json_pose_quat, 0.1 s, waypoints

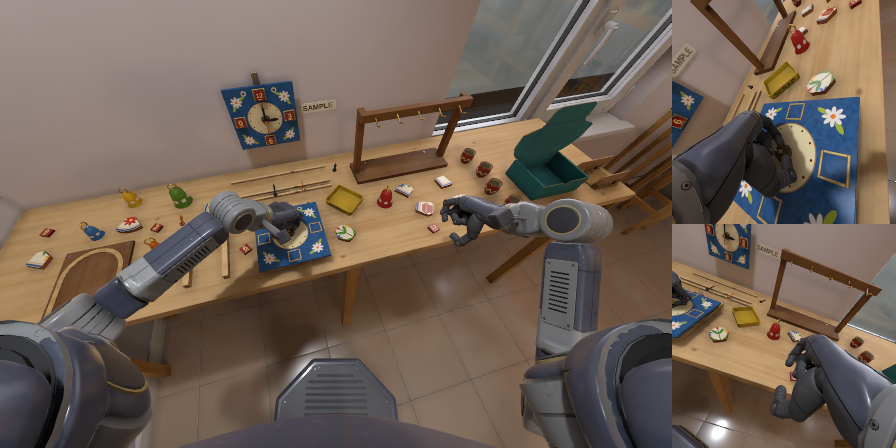R 434 -267 991, -1 34 -94, 98 17 6, 19, tips 17 23 107, 17 71 107, 6 43 74, -9 40 66, -21 39 59. L 490 130 886, -1 1 -100, -83 56 1, 6, tips 19 -32 106, 18 -62 107, 7 -44 66, -9 -41 59, -21 -40 53. Base. Head 0 55. Camera 104 0 1487, 57 0 -82, 0 -100 0
{"right": {"position": [0.434, -0.267, 0.991], "rotation": [0.114, -0.629, -0.758, -0.132], "gripper": 0.019, "thumb": [0.017, 0.023, 0.107], "index": [0.017, 0.071, 0.107], "middle": [0.006, 0.043, 0.074], "ring": [-0.009, 0.040, 0.066], "little": [-0.021, 0.039, 0.059]}, "left": {"position": [0.490, 0.130, 0.886], "rotation": [0.004, 0.467, -0.884, -0.007], "gripper": 0.006, "thumb": [0.019, -0.032, 0.106], "index": [0.018, -0.062, 0.107], "middle": [0.007, -0.044, 0.066], "ring": [-0.009, -0.041, 0.059], "little": [-0.021, -0.040, 0.053]}, "base": [0.000, 0.000, 0.000], "head": [-0.002, 0.959]}

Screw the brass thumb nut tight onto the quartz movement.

{"right": {"rotation": [0.114, -0.629, -0.757, -0.133], "index": [0.017, 0.071, 0.108]}, "left": {"position": [0.493, 0.132, 0.887], "rotation": [0.003, 0.208, -0.978, -0.002], "gripper": 0.004, "thumb": [0.017, -0.033, 0.105], "index": [0.018, -0.058, 0.106], "middle": [0.007, -0.045, 0.063], "ring": [-0.010, -0.042, 0.057], "little": [-0.021, -0.041, 0.052]}, "head": [-0.013, 0.954]}
